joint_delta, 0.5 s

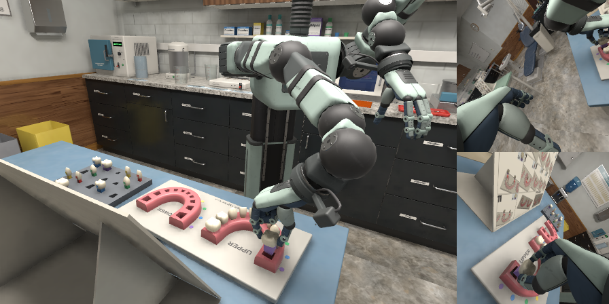R joints 98 -13 -21 38 22 -88 113, 584 -258 76, 0 2 -100, -67 -74 -2, 14, tips 13 21 104, 13 56 105, 5 38 53, -8 36 48. L joints 145 10 55 118 54 -2 12, 472 47 230, 0 0 -100, -100 0 0, 81, tips 13 10 103, 18 -89 104, 3 -89 105, -11 -90 102. Torso joints 755. Base. Camera 933 -408 395, -90 19 -39, 20 98 2

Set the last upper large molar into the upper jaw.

R465511499464492499511486t503515496i501487496m500500500r500501499 B500500500
